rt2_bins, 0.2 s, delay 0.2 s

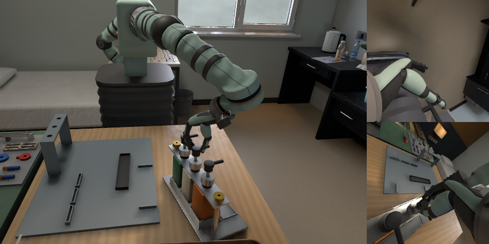R 122 -729 1086, -2 -4 -100, -70 71 -2, 20, tips 12 23 105, 21 54 105, 6 56 105. L 145 239 812, 82 -57 -10, -7 -27 96, 81, tips 13 10 103, 18 -89 104, 3 -90 105. Base. Camera -22 -1289 1469, 16 86 -47, 99 -16 4

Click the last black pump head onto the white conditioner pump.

0 128 128 128 127 127 125 196 129 128 128 127 129 128 127 127 128 128 128 128 128 128 128 0 128 128 128 128 128 128 128 128 128 128 128 128
